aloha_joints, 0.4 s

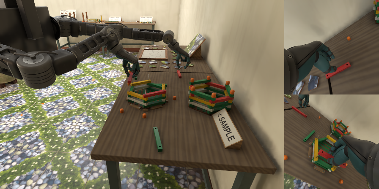R joints 77 2 -78 88 42 -86 66, 527 152 933, 1 -1 -100, 97 25 0, 11, tips 15 34 124, 24 59 126, 6 60 125, -10 43 56. L joints 76 46 -73 40 70 -50 14, 730 554 867, 0 0 -100, -95 -31 0, 28, tips 15 -25 125, 23 -68 126, 6 -68 125, -10 -40 66. Torso joints 267. Base. Camera 892 -623 1280, -32 82 -48, 93 36 -1
[1.324, 0.802, -1.275, 0.692, 1.229, -0.880, 0.246, 0.29, 0.015, -0.025, 0.125, 0.023, -0.068, 0.126, 0.006, -0.068, 0.125, -0.010, -0.040, 0.066, 1.342, 0.032, -1.369, 1.530, 0.728, -1.502, 1.160, 0.11, 0.015, 0.034, 0.124, 0.024, 0.059, 0.126, 0.006, 0.060, 0.125, -0.010, 0.043, 0.056, 0.267, 0.000, 0.000, 0.000]

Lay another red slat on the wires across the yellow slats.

[1.243, 0.826, -1.274, 0.750, 1.205, -0.816, 0.302, 0.29, 0.015, -0.025, 0.125, 0.023, -0.069, 0.126, 0.006, -0.068, 0.125, -0.010, -0.041, 0.065, 1.327, 0.025, -1.384, 1.525, 0.696, -1.507, 1.201, 0.00, 0.017, 0.051, 0.119, 0.022, 0.048, 0.122, 0.005, 0.053, 0.122, -0.010, 0.043, 0.056, 0.267, 0.000, 0.000, 0.000]
